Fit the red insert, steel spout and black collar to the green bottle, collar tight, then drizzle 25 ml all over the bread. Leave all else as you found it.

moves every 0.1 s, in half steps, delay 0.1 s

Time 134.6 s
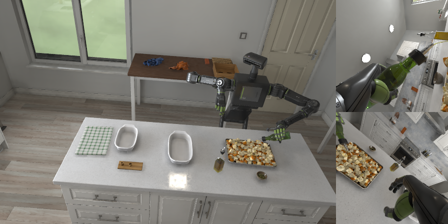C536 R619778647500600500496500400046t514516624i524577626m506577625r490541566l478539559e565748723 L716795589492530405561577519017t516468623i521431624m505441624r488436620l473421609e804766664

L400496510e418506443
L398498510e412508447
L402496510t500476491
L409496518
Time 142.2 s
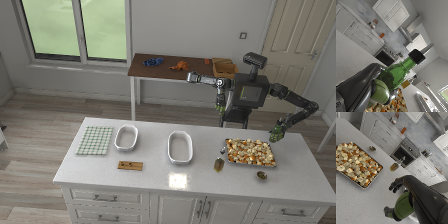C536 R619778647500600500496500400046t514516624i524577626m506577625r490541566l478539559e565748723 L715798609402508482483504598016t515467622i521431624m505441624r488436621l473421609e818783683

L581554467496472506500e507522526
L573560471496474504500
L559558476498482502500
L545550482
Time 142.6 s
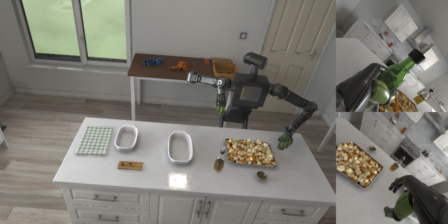C536 R619778647500600500496500400046t514516624i524577626m506577625r490541566l478539559e565748723 L732810601407504464464505593016t515467622i521431624m505441624r488436621l473421609e820787689

L524538491
L508528498
L500516502
L500508502
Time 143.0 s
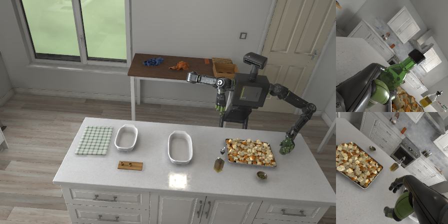C536 R619778647500600500496500400046t514516624i524577626m506577625r490541566l478539559e565748723 L737818599407503462463505593016t515467622i521431624m505441624r488436621l473421609e819791690

L500502502
hold
L500498502
hold
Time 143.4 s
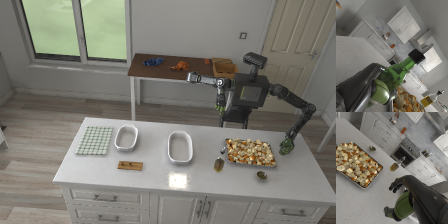C536 R619778647500600500496500400046t514516624i524577626m506577625r490541566l478539559e565748723 L737820599407504462463505593016t515467622i521431624m505441624r488436621l473421609e819791690

hold
hold
hold
hold
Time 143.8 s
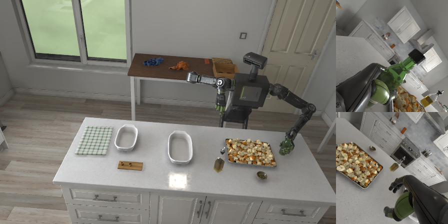C536 R619778647500600500496500400046t514516624i524577626m506577625r490541566l478539559e565748723 L736820599407504462462505593016t515467622i521431624m505441624r488436621l473421609e819792690

hold
hold
L500498502
L500502502
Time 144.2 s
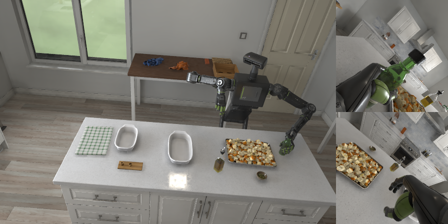C536 R619778647500600500496500400046t514516624i524577626m506577625r490541566l478539559e565748723 L736820599407504462462505593016t515467622i521431624m505441624r488436621l473421609e819792690

L500504502
L500496502
hold
hold
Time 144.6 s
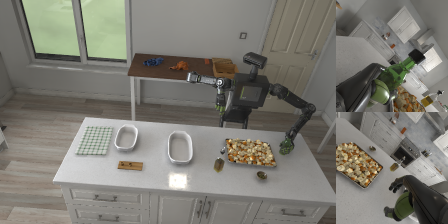C536 R619778647500600500496500400046t514516624i524577626m506577625r490541566l478539559e565748723 L736820599407504462463505593016t516467623i521431624m505441624r488436621l473421609e819792690

hold
hold
hold
L500498502t501480494i500506500m500505498r500503499l501501500
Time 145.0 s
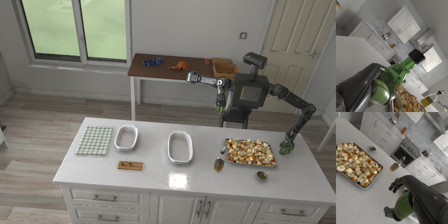C536 R619778647500600500496500400046t514516624i524577626m506577625r490541566l478539559e565748723 L736820599407504462462505593016t516467623i521431624m505441624r488436621l473421609e819792690

Lt500491498i500503500m500502499r500501500l500501500
L500498502500500502500t500501500i500500499m500499500r500499500l500499500
Lt500502500i500498500m500497500r500497500l500497500
Lt500503500i500496500m500496500r500495500l500495500
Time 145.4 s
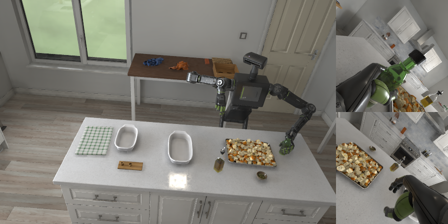C536 R619778647500600500496500400046t514516624i524577626m506577625r490541566l478539559e565748723 L736820599407503462462504593020t515470623i521430624m505439624r488435621l473420608e819792690

Lt500515501i500484501m500479500r500484501l499486499
Lt500532500i500473501m500473501r500477501l500484497
Lt500526501i500481501r500482501l500491498
Lt500514500i500493500m499486500r500488500
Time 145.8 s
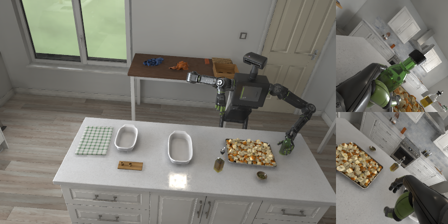C536 R619778647500600500496500400046t514516624i524577626m506577625r490541566l478539559e565748723 L736820599407503462462504593066t515493624i521407626m505416625r488415622l472404607e819792690

Li500502500l500502501
Lt500503500i500499500m499493500r500494499l500499500
L512498508m500495500r500495500l500498499
L527496513t500503500
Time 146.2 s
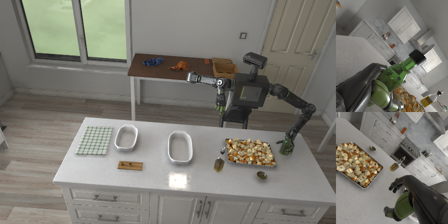C536 R619778647500600500496500400046t514516624i524577626m506577625r490541566l478539559e565748723 L737820599407503462463504593081t515501624i521405625m504405625r488405622l473404607e819792690

L537496519
L543496520
L553496524
L565492527
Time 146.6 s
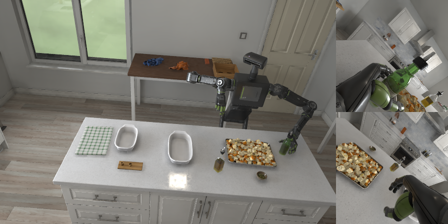C536 R619778647500600500496500400046t514516624i524577626m506577625r490541566l478539559e565748723 L745819602407503462462504593085t515503624i521404625m504403625r487403622l473404606e822788694

L571484531
L571472533
L563454529
L553438524
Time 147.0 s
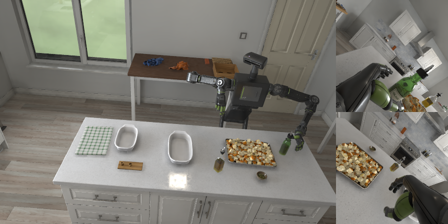C536 R619778647500600500496500400046t514516624i524577626m506577625r490541566l478539559e565748723 L760815609407503462462504593085t515503624i521404625m504403625r487403622l473404606e827779702

L537442517
L524458511
L512476508
hold
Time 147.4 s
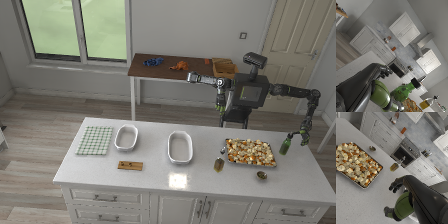C536 R619778647500600500496500400046t514516624i524577626m506577625r490541566l478539559e565748723 L768805612407503462462504593085t515503624i521404625m504403625r488403622l473404606e829769710

hold
hold
hold
hold
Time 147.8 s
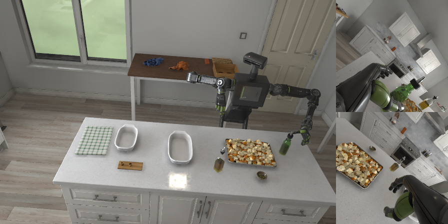C536 R619778647500600500496500400046t514516624i524577626m506577625r490541566l478539559e565748723 L768805612407503462463504593085t515503624i521404625m504403625r488403622l473404606e829768711

hold
hold
hold
hold
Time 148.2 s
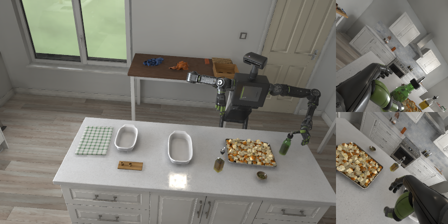C536 R619778647500600500496500400046t514516624i524577626m506577625r490541566l478539559e565748723 L768805612407503462463504593085t515503624i521404625m504403625r488403622l473404606e829768711

hold
hold
hold
hold
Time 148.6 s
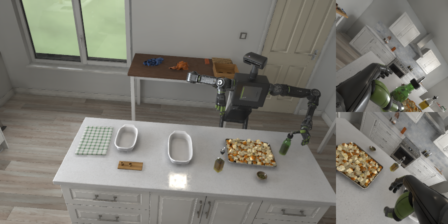C536 R619778647500600500496500400046t514516624i524577626m506577625r490541566l478539559e565748723 L768805612407503462463504593085t515503624i521404625m504403625r488403622l473404606e829768711

hold
hold
hold
hold
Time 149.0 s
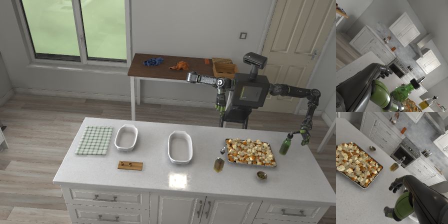C536 R619778647500600500496500400046t514516624i524577626m506577625r490541566l478539559e565748723 L768805612407503462463504593085t515503624i521404625m504403625r488403622l473404606e829768711

done
